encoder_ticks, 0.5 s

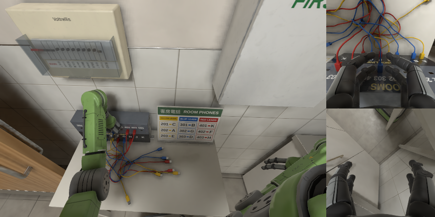R joints 66 -11 53 74 112 157 6, 242 -561 981, 0 0 -100, 77 64 0, 126, tips 18 -74 147, 18 74 147, -18 74 147, -18 -74 147. L joints 3 4 49 62 113 156 12, 538 221 999, -1 0 -100, 14 99 0, 21, tips 19 19 147, 18 -19 146, -18 -19 146, -18 19 147. Torso joints 809. Base. Camera 112 -10 1654, 66 -7 -75, -11 -99 0
2803,1921,2656,2890,3324,3838,2114,126,18,-74,147,18,74,147,-18,74,147,-18,-74,147,2083,2093,2604,2758,3338,3818,2185,21,19,19,147,18,-19,146,-18,-19,146,-18,19,147,809,0,0,2048

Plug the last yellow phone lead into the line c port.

2802,1922,2655,2890,3324,3838,2114,126,18,-74,147,18,74,147,-18,74,147,-18,-74,147,2041,1833,2749,2885,3303,3855,2072,22,19,19,147,18,-19,146,-18,-18,146,-18,19,147,809,0,0,2048
